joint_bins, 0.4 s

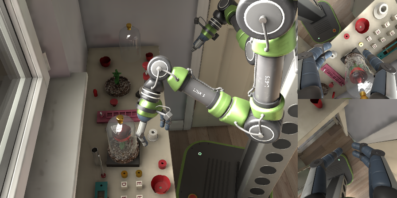R joints 67 -34 122 44 -105 36, 260 -335 831, 42 -13 -90, -30 -95 0, 22, tips 0 -20 145, 12 19 147, -12 19 147. L joints -9 -19 131 -41 -103 -128, 319 262 917, -18 9 -98, 50 87 -2, 77, tips 0 48 145, 12 -47 146, -12 -47 147. Torso joints 668. Base. Camera 181 893 1795, 16 -65 -74, -97 -24 -1

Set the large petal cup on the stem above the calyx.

128 128 128 128 128 128 46 128 128 128 128 128 128 128 128 128 175 123 93 127 168 126 157 128 128 128 128 128 128 128 128 128 128 128 128 128
